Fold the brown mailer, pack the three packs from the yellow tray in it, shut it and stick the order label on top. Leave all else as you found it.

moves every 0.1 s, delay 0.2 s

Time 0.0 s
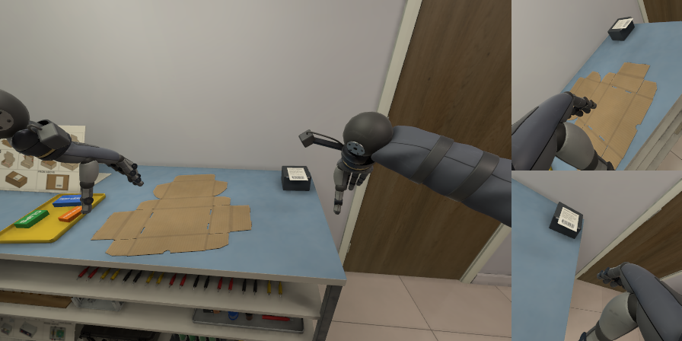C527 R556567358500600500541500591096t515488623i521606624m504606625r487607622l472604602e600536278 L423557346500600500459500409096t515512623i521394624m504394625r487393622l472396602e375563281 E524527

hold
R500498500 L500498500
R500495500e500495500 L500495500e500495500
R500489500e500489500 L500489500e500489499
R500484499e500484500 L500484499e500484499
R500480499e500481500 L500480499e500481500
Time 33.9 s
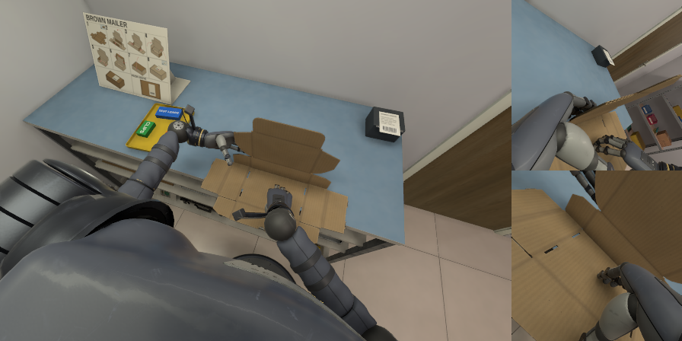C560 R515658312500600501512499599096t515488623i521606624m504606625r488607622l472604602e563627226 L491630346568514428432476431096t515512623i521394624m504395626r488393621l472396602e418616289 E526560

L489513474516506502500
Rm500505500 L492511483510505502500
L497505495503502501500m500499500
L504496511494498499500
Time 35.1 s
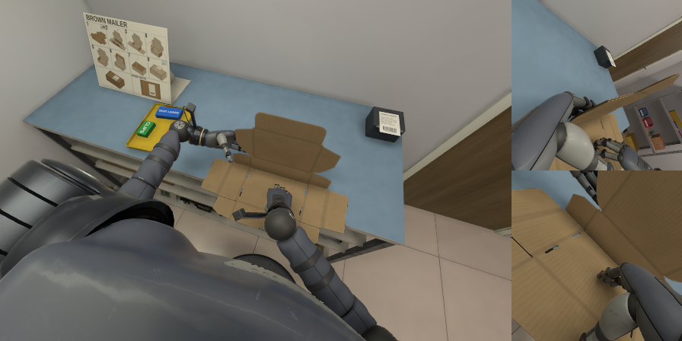C560 R515658312500600501512499599096t515488623i521606624m504608625r488607622l472604602e563627226 L492629350571502430434468432096t515512623i521394624m504394625r487394622l472396602e419616291 E526560

Rm500501500 L503502520482494499500r501500500
Rm500501500 L502502520482494499500
L502503520482493499500
Rm500500501 L503505519482493499500
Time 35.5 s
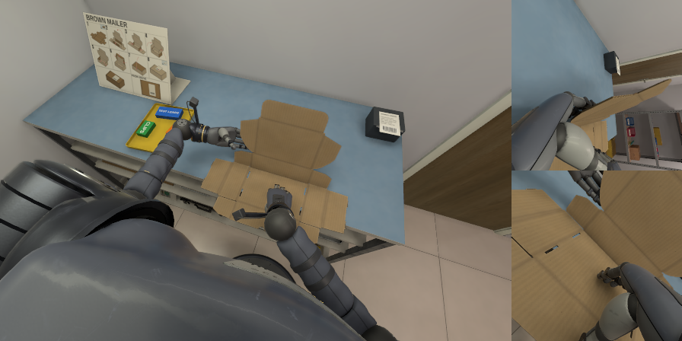C560 R515658312500600501511499599096t515488623i521606624m504608625r488607622l472604602e563627226 L493628359576482438438451438096t515512623i521394624m504394625r487394622l472396602e422616296 E526560

L503505518482493499500r500499500
L502505515486494500500
Rm500500501 L501504511490496500500
Rm500499501 L501502506495498500500
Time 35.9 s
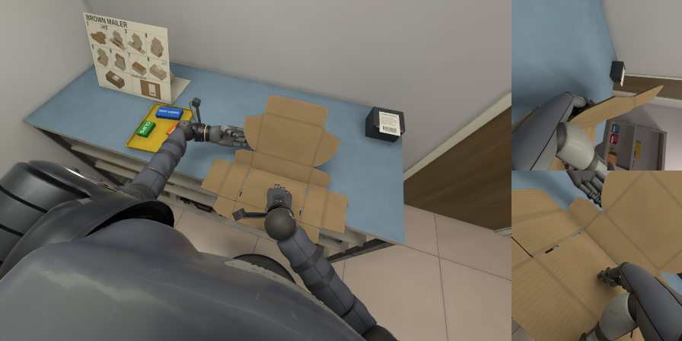C560 R515658312500600501511499599096t515488623i521606624m504608625r488607622l472604602e563627226 L494629367581466453443437447096t515512623i521394624m504394625r487393622l472396602e425616299 E526560

L501501503498499500500
hold
hold
Rm501499501
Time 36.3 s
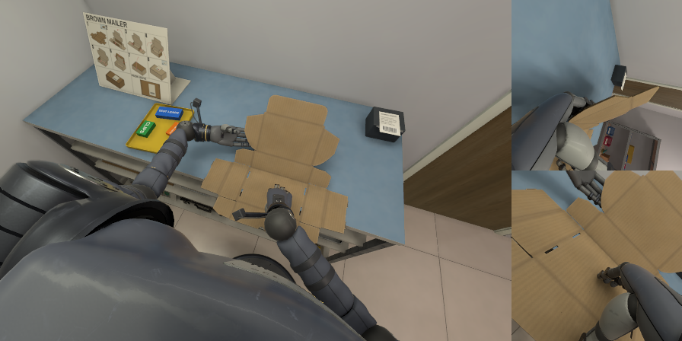C560 R515658312500600501511499599096t515488623i521606624m504608625r488607622l472604602e563627226 L495629370583463458445433450096t515512623i521394624m504394625r487393622l472396602e426616300 E526560

Rm501498501
hold
L500501501
hold
Rm500498501
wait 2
Rm500497501 L496504503501503504500
L492508505501507507500
L491509507502511510500
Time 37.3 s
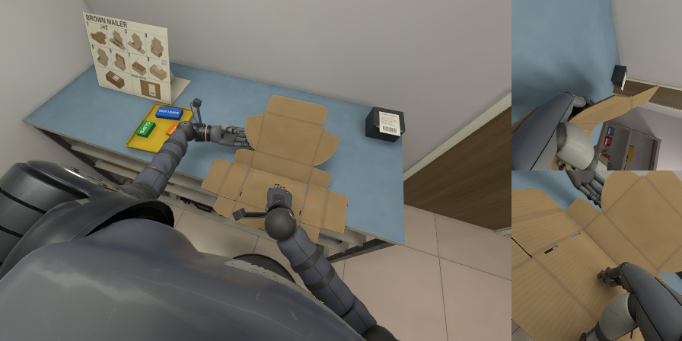C560 R515658312500600501511499599096t515488623i521606624m504607625r488607622l472604602e563627226 L495630370583464457445433450096t515512623i521394624m504394625r487393622l472396602e426616300 E526560

L493510508502513512500
L494508508502514513500
Rm500497501 L496508506502514513500
L498506505502514513500
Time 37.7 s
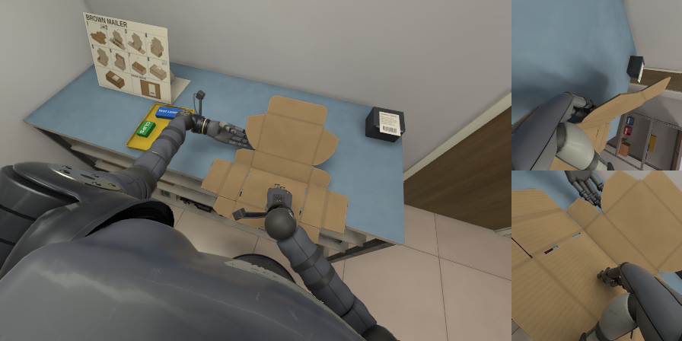C560 R516658312500600501511499599096t515488623i521606624m504607625r488607622l472604602e563627226 L491634372579477443448426457096t515512623i521394624m504394625r487393622l472396602e426610310 E526560

L500505504503514514500
L501505504503514514500
Rm500496502 L502505503502514513500
L502504501502514513500
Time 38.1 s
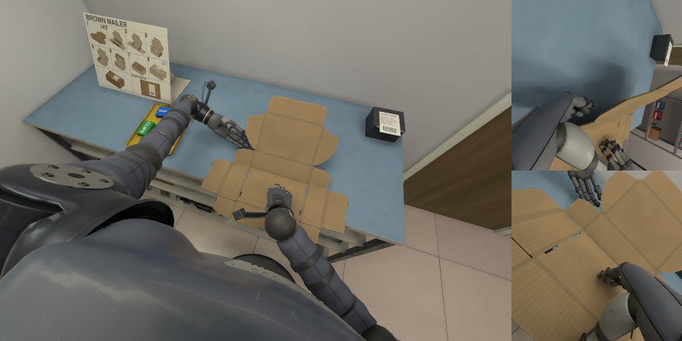C560 R515658312500600501511499599096t515488623i521606624m504607625r488607622l472604602e563627226 L490637373568494427456418465096t515512623i521394624m504394625r487393622l472396602e430602322 E526560

L501504500503514513500
L500504499503514513500
L498504497502514512500
L495503495502512511500
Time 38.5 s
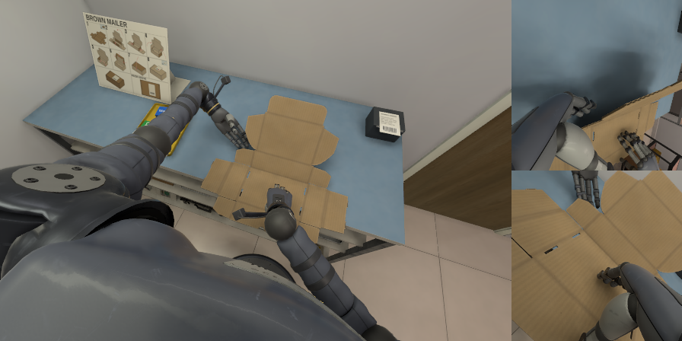C560 R515658312500600501511499599096t515488623i521606624m504607625r488607622l472604602e563627226 L489640373552509415466411470096t515512623i521394624m504394625r487393622l472396602e436595331 E526560

L493503495501509508500
Rm500496501 L495502497501505505500
R500506498497500500500
L500500500500500500500
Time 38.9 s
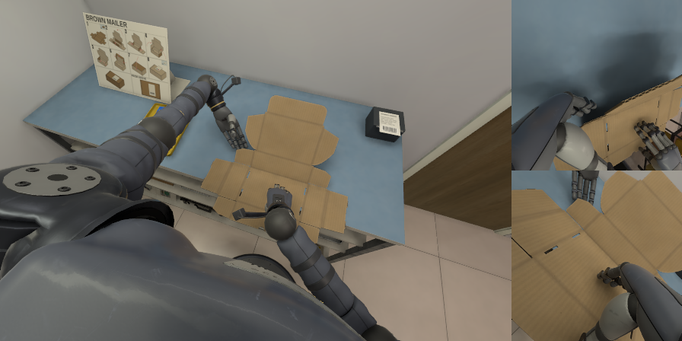C560 R515658312500600501511499599096t515488623i521606624m504607625r488607622l472604602e563627226 L486641370536517408474407473096t515512623i521394624m504394625r487393622l472396602e440592334 E526560

hold
L502500499
L508500492502500499500
Rm500495502 L513500483505500498500
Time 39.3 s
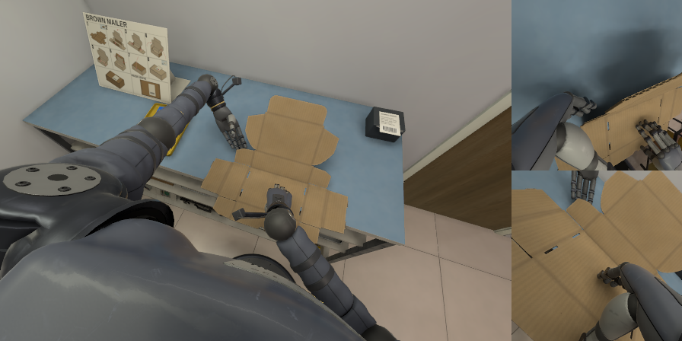C560 R515658312500600501511499599096t515488623i521606624m504607625r488607622l472604602e563627226 L486641370535517408475407473096t515512623i521394624m504394625r487393622l472396602e440592334 E526560

L503499478508500495500
L489498478509500491500
L480499480511500489500e455508471
R501506498 L479500482512500487500
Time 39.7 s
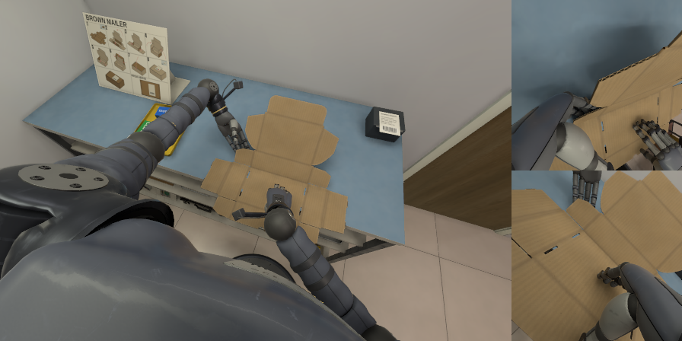C560 R515658312500600501511499599096t515488623i521606624m504607625r488607622l472604602e563627226 L488641363536524410470411465096t515512623i521394624m504394625r487393622l472396602e432597327 E526560

L484499483512500487500
L491498483513501487500
L496498484513502487500
L499498485513502487500
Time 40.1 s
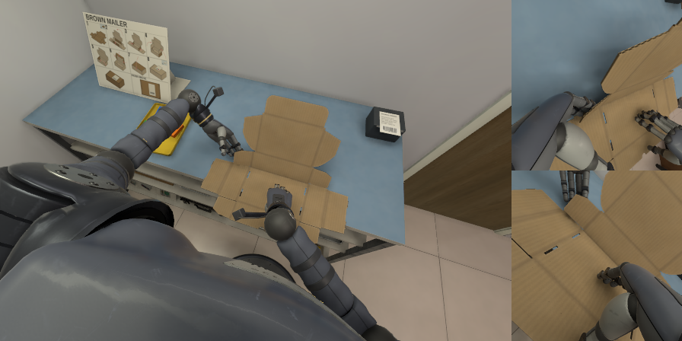C560 R516658312500600501511499599096t515488623i521606624m504606625r488607622l472604602e563627226 L481641355541533415455426450096t515512623i521393624m504393625r487393622l472396602e415600315 E526560

L503500485513502487500i500503501
Rm500496501 L506502486513502487500
L509503487513503487500i501503501
L512503488513503488500
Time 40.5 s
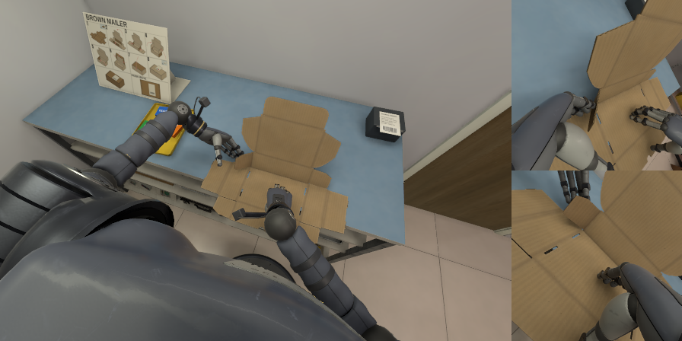C560 R516658312500600501511499599096t515488623i521606624m504606625r488607622l472604602e563627226 L481641349545542421441448438096t515512623i520393624m504393625r487393622l472396602e407602304 E526560

L514504490513503488500i503502501
L517504491513504488500
L524501489512504488500
L529499488510503489500
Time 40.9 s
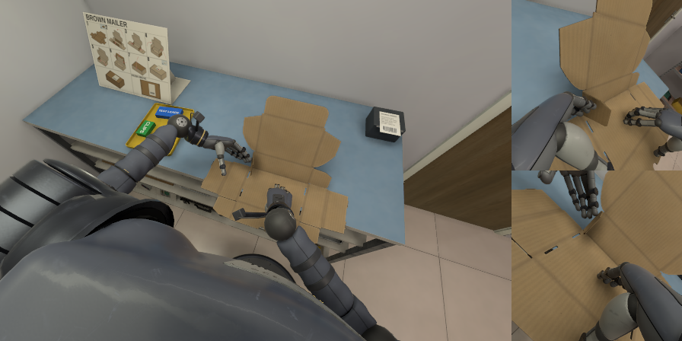C560 R516658312500600501511499599096t515488623i521606624m504607625r488607622l472604602e563627226 L486643344550548428431473433096t515512623i521396625m504393625r487393622l472396602e406606295 E526560

L529502490508502490500i501499500
L524507492507502492500i499498499
L513507496
L500504500
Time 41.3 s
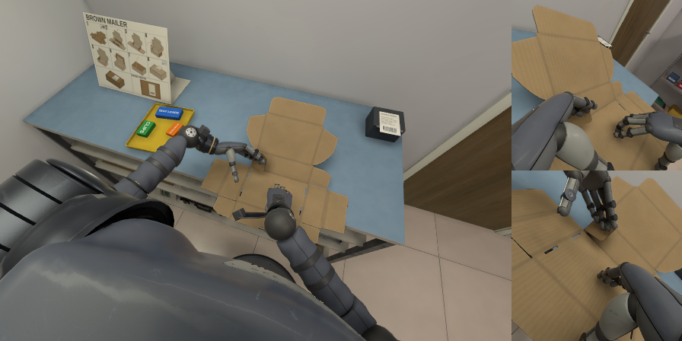C560 R516658312500600501511499599096t515488623i521606624m504607625r488607622l472604602e563627226 L498643340555550433425494434096t515512623i522396625m504394625r487394622l472396602e412612290 E526560

L482496503495499505500
L469488503491498509500r500499499
L470478493493498508500
R500505498 L480475481497498504500
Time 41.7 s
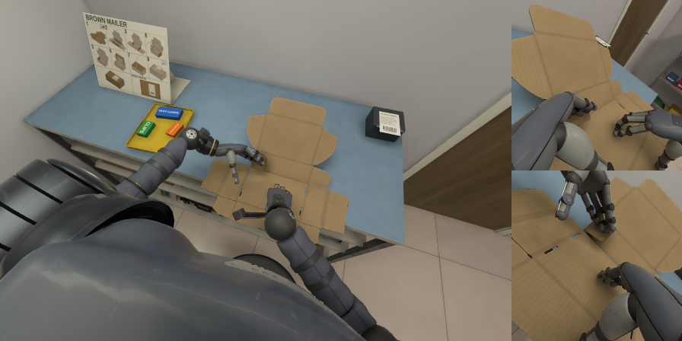C560 R515658312500600501511499599096t515488623i521606624m504606625r488607622l472604602e563627226 L495643340554550433426491434096t515512623i521398625m504394625r488393622l472396602e412613289 E526560

R501499497 L489484476504497500500
R501493498497499501500 L494495477511495497500r500500501
R501489501498496501500 L495502479516493495500
R502489503499492500500m500502499 L495504479517492494500
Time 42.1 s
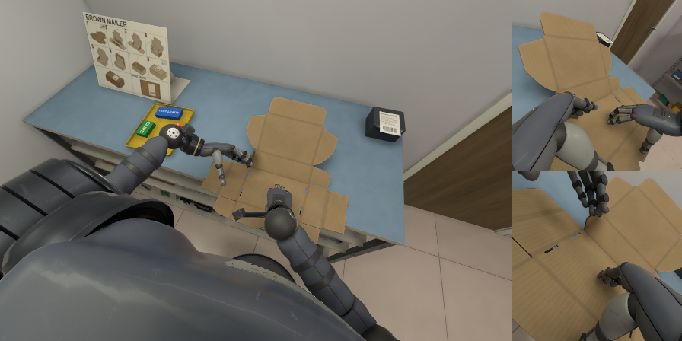C560 R516658311500600500511500599096t515488623i521606624m504604626r488607622l472604602e563627226 L487635332555553435429488430096t515512623i521398625m504394625r488393621l472396602e401606282 E526560

R503494504499489500500m500503499 L496505479517492495500r500501500
R504498506500487500500m500503499 L496505480517492495500
R504500507500486500500 L496506482517493495500
R504500507500486500500m500501500 L496507482517493495500
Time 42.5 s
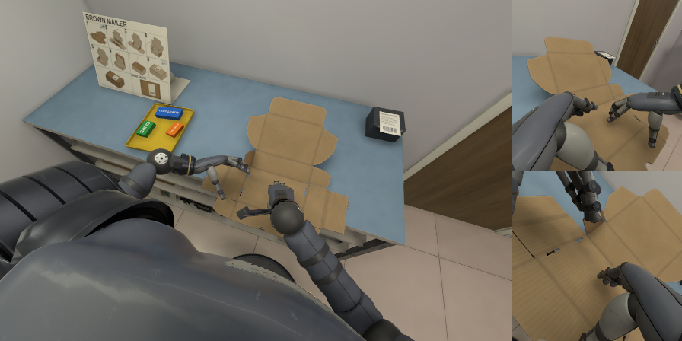C560 R517654313500600498499502600096t515488623i521606624m504605626r488607622l472604602e566626229 L486637324566562458438512422096t515512623i521398625m504394625r488393622l472396602e399606261 E526560

R504500506500486500500 L497508483517492495500
R504500506500486500500 L497508483517492495500
R505500506500486500500 L498508483517492495500e529497458
R504500506500486500500 L498508484517493495500e524494465
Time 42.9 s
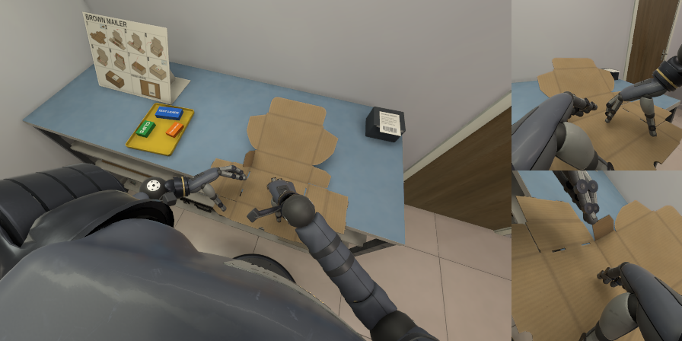C560 R518654316501600498478502597096t515488623i521606624m504606625r488607622l472604602e573624232 L484640318574565482449537422096t515512623i521398625m504394625r488393622l472396602e407606238 E526560

R504500506500486501500 L498509485517493495500e520493471
R503500506500486501500 L498509485518492495500e520494475
R504500507500487500500 L498510485518492495500e521495479
R504500506500487500500 L499510486517493496500e522498484
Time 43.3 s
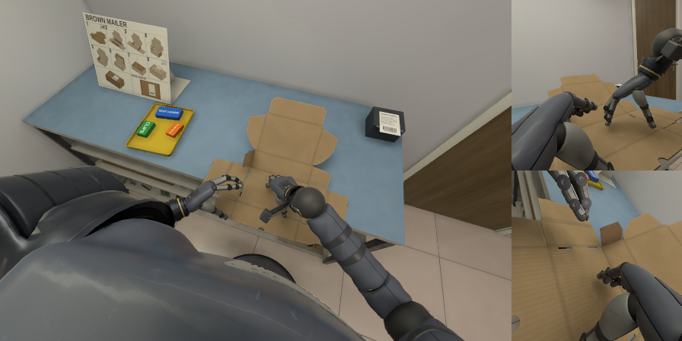C560 R520654318501600499458502591096t515488623i521606624m504606625r488607622l472604602e580621237 L483644312579560507462559429096t515512623i521398625m504394625r488393622l472396602e417604223 E526560

R504500506500486500500 L499510487517493496500e524501487
R504500506500486500500 L499509488518492495500e521503492
R504500507500486500500 L500509488518492495500e514503497
R503500506499486500500 L500510488517493495500e509505501
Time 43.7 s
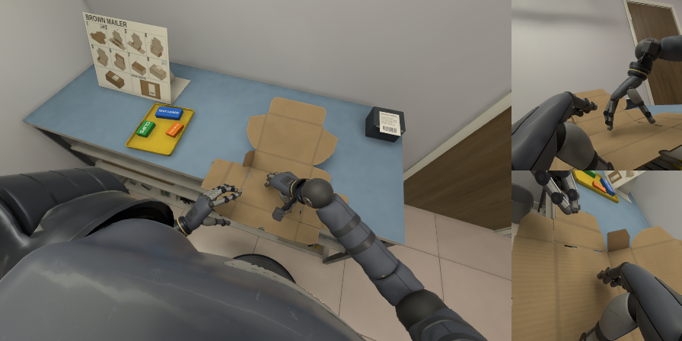C560 R521654321501600499440502580096t515488623i521606624m504606625r488607622l472604602e586618242 L482647307581550532474578443096t515512623i521398625m504394625r488393622l472396602e427603215 E526560

R503500506500487500500 L500510489517493496500e506507505
R504500507500487500500 L501510489517492496500e504508508
R504500506500486500500 L501509490517492495500e502510512
R503500506500486501500 L501509490517493495500e501513516
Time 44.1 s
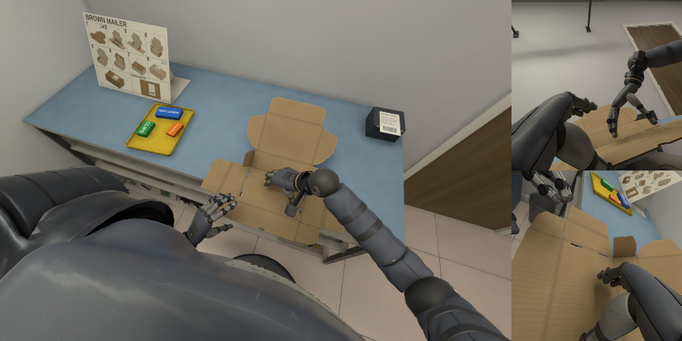C560 R523654324502600499425502566096t515488623i521606624m504606625r488607622l472604602e590613248 L482650302579533552486592463096t515512623i521398625m504394625r488393622l472396602e432605214 E526560

R503500506500487501500 L502509491517493495500e500514519
R503499506500487500500 L502508492517493496500e504515519
R503500505500489500500 L502507494514494497500e506514517
R502500504500493500500 L503505496511495497500e507511513
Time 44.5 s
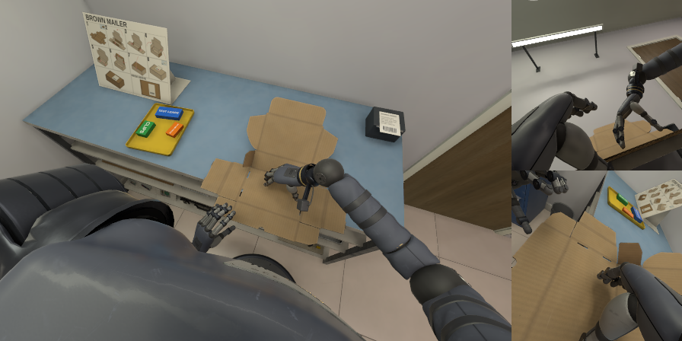C560 R524654326501600499413502549096t515488623i521606624m504606625r488607622l472604602e593610253 L483654299574512567497599487096t515512623i521398625m504394625r488393622l472396602e433610221 E526560

R501500501500497500500 Le505506508
R500499500500499500500
L500500499500500500500
hold
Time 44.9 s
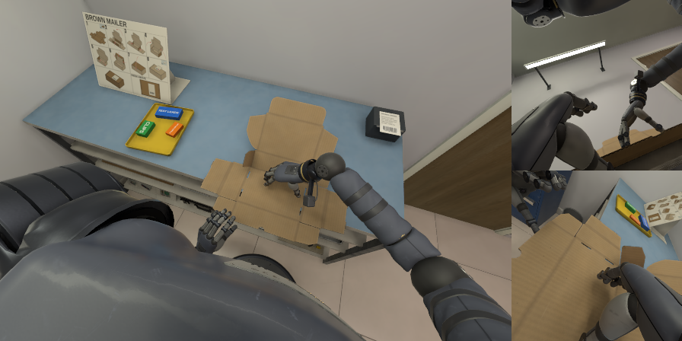C560 R525654328502600500409502541096t515488623i521606624m504606625r488607622l472604602e593608256 L483655297570500572500600500096t515512623i521398625m504394625r488393622l472396602e436614226 E526560

hold
R501508499 L503499504
R501515499 L506499508
R500516499 L507498511
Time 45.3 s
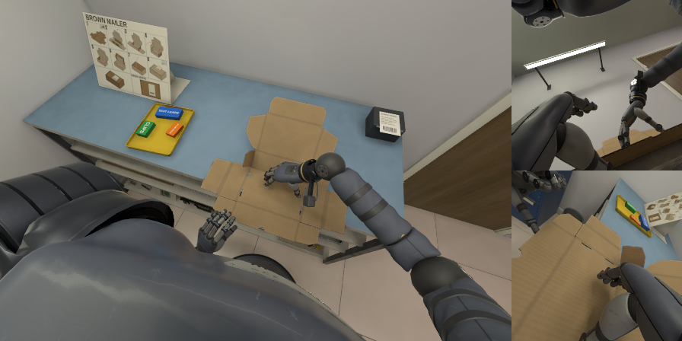C560 R525654328502600500409502541096t515488623i521606624m504606625r488607622l472604602e593607256 L483655297570500572500600500096t515512623i521398625m504394625r488393622l472396602e436614226 E526560

R500511500 L507496511500501500500
R501509499499500499500 L505485508500503501500
L502473505499505502500
Rm499502501 L501470506497509504500
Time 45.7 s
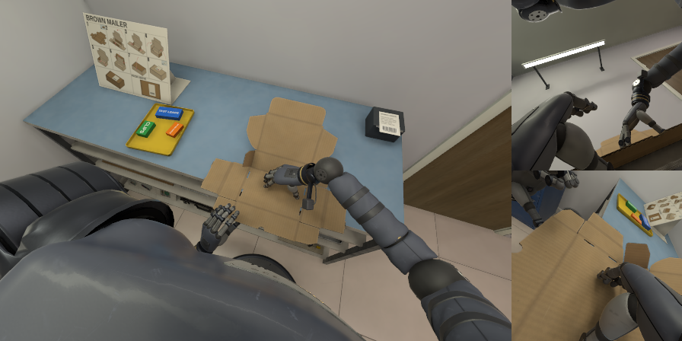C560 R525658328500600501409500541096t515488623i521606624m504605625r488607622l472604602e592609256 L486653302570500571500600500096t515512623i521398625m504394625r488393622l472396602e437615228 E526560

L503473509495512505500e481489491
L505478512494514507500e478491498
L506482514493515509500t499494502e472493506
L508486515493515510500t499492503e467494514
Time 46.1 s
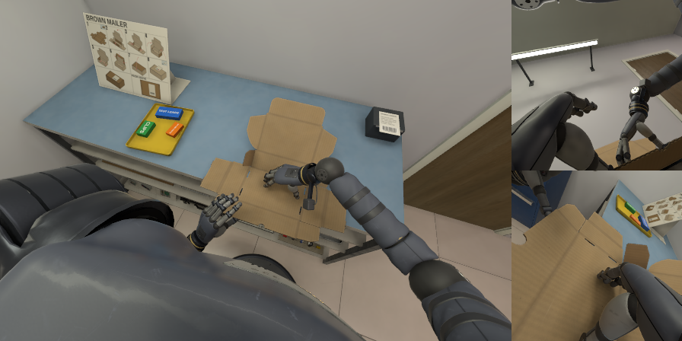C560 R525658328499600502409499541096t515488623i521606624m504606624r488607622l472604602e592609256 L488642304580509560493600495096t516517621i521398625m504394625r488393622l472396602e431610223 E526560

Rm500502502 L509488516493514511500t498491503e468495519
L510490516493514511500t498490503e476498520
L511491517493514511500t498490503e479501524
Rm501502501 L511493518493513512500t498490503
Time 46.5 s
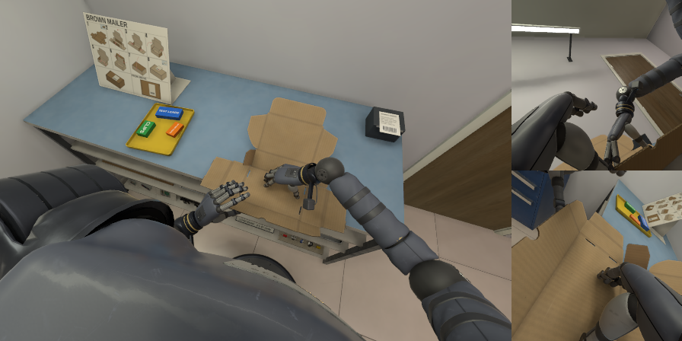C560 R525658328500600502409499541096t515488623i521606624m503606625r488607622l472604602e593609255 L492637309588528539475596487096t516516622i521398625m504394625r488393622l472396602e418608228 E526560

L512494518493513513500t497490503
L512496518494513513500t497490503
L513498519495512513500t496489503
L515501521496511514500
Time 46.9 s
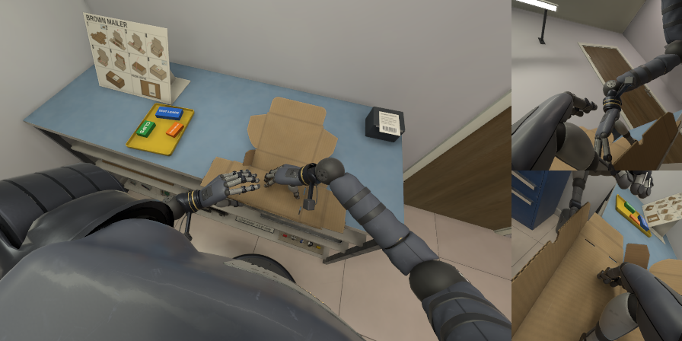C560 R525658328499600502409499541096t515488623i521606624m504607625r488607622l472604602e593609255 L496635315586548517455588484096t517515622i521398625m504394625r488393622l472396602e406607242 E526560

L515504521497510514500e482491562
L509504514498506509500t495493502e490493540
Rm502500501 L501502504500501502500t494494501e499499507
L493499492502495493500t494496501e507506470
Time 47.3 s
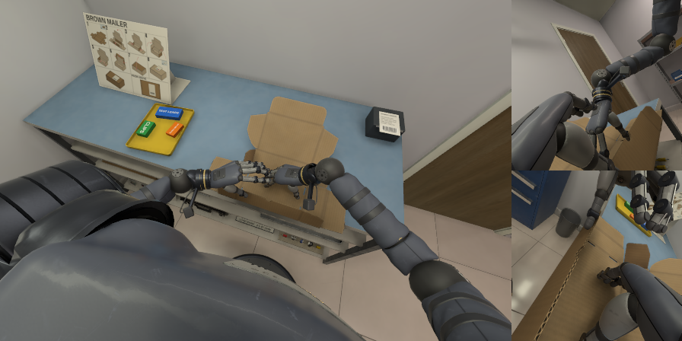C560 R525658328500600502409499542096t515488623i521606624m503607625r488607622l472604602e592609255 L502636322576565501436576488096t518509624i521398625m504394625r488393622l472396602e396604266 E526560

L487497485504491487500t494497500e515509447
L485500482506488485500t495499500e523509438
L486504483507487485500t496501499
L487505484507487485500t497502499
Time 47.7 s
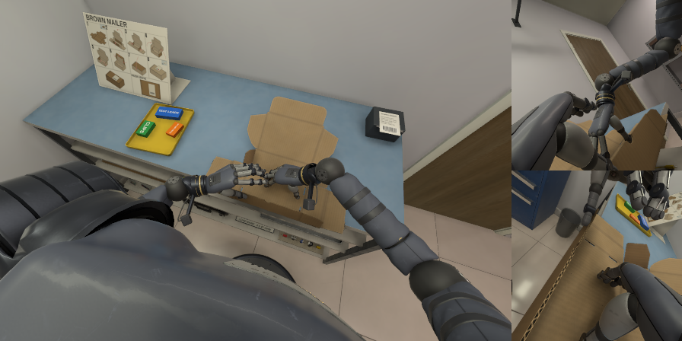C560 R525658329500600502409499542096t515488623i521606624m504607625r488607622l472604602e592609255 L499634318583556509446583485096t514506625i521398625m504394625r488393622l472396602e398605258 E526560

L485506484506487486500t498503499
Rm501499501 L478509484506488488500t498504499
L469511486505489490500t499503499
L463512499503492494500t501502499e503497491
